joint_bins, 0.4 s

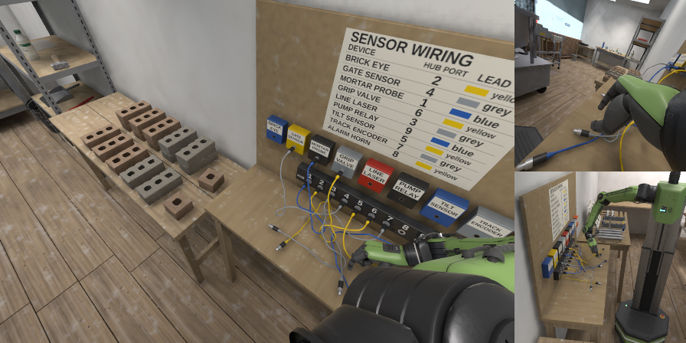R joints -59 67 75 55 55, 175 -440 929, 12 42 -90, 86 42 31, 15, tips 15 26 125, 15 68 125, 6 44 74, -10 41 66. Torso joints 868. Base. Head -34 46. Camera 116 -46 1624, 58 -39 -72, -56 -83 0

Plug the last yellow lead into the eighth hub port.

129 114 100 152 157 39 128 128 128 128 128 128 128 128 128 128 128 128 128 128 128 128 128 128
